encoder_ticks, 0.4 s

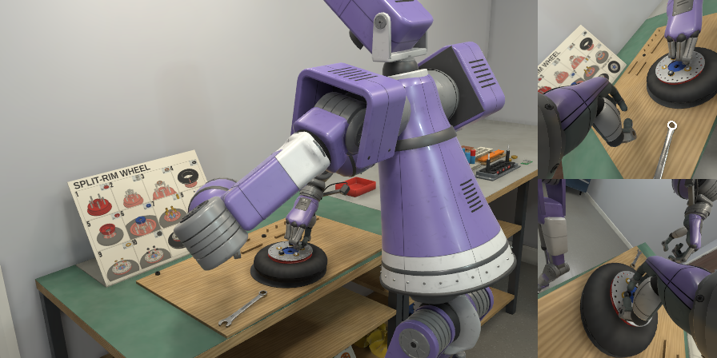R joints 71 41 -93 103 93 -40 -61, 341 -21 67, 9 11 -99, -28 96 8, 7, tips 17 31 106, 18 63 108, 6 44 72, -10 40 65. L joints 25 66 -40 129 39 -52 27, 357 196 122, 0 0 -100, -86 51 0, 9, tips 17 -30 106, 18 -64 108, 6 -43 74, -10 -40 66. Torso joints 516. Base. Camera -591 967 709, 69 -65 -31, -70 -71 -5
2851,2518,991,3220,3102,1590,1358,7,17,31,106,18,63,108,6,44,72,-10,40,65,2329,2798,1598,3518,2494,1457,2354,9,17,-30,106,18,-64,108,6,-43,74,-10,-40,66,516,0,0,2048

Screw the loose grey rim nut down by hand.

2920,2361,975,3056,3234,1257,869,7,17,31,106,18,62,108,6,44,74,-10,40,66,2328,2799,1599,3519,2494,1457,2354,9,17,-30,106,18,-64,108,6,-44,74,-10,-40,66,516,0,0,2048
